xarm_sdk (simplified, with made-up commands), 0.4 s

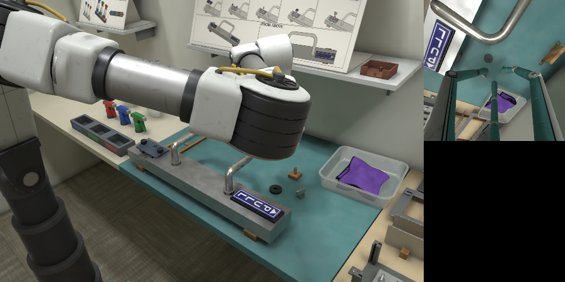R 548 -354 146, 14 1 -99, 99 2 14, 33, tips 0 -23 199, 20 11 199, -19 11 200. Base. Camera -146 -763 672, 61 59 -52, 66 -75 -8
arm.set_servo_cartesian([547.8, -353.8, 145.7, 171.7, -0.6, 91.1])
arm.set_gripper_position(160)
arm.move_thumb(0.0, -22.8, 199.4)
arm.move_index(20.3, 11.3, 199.1)
arm.move_middle(-19.5, 11.3, 199.6)
base.move(0.0, 0.0, 0.0)

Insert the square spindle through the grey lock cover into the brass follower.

arm.set_servo_cartesian([620.6, -363.8, 84.9, 176.0, 0.5, 90.0])
arm.set_gripper_position(159)
arm.move_thumb(0.0, -23.3, 198.6)
arm.move_index(20.6, 10.7, 199.1)
arm.move_middle(-19.7, 11.4, 199.6)
base.move(0.0, 0.1, 0.0)
